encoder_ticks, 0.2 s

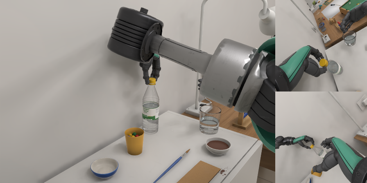R joints 74 23 -91 82 -117 -12 -83, 546 171 204, -18 98 -2, 98 18 1, 84, tips 15 -3 124, 21 96 125, 4 96 125, -12 97 122, -28 97 106. L joints -57 127 51 65 136 -52 -44, 622 363 216, 0 0 -100, -78 63 0, 27, tips 16 -24 125, 22 -68 126, 5 -64 125, -10 -43 56, -22 -42 51. Torso joints 259. Camera -345 477 548, 93 -6 -36, -7 -100 -2
2891,2304,1009,2977,712,1913,1102,84,15,-3,124,21,96,125,4,96,125,-12,97,122,-28,97,106,1396,3489,2631,2791,3599,1453,1544,27,16,-24,125,22,-68,126,5,-64,125,-10,-43,56,-22,-42,51,259

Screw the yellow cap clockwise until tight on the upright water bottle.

2891,2304,1009,2977,712,1913,1102,85,15,-3,124,21,96,125,4,96,125,-12,97,122,-28,98,105,1395,3489,2630,2792,3599,1454,1544,38,16,-18,124,22,-75,125,6,-74,125,-10,-42,57,-22,-41,52,259
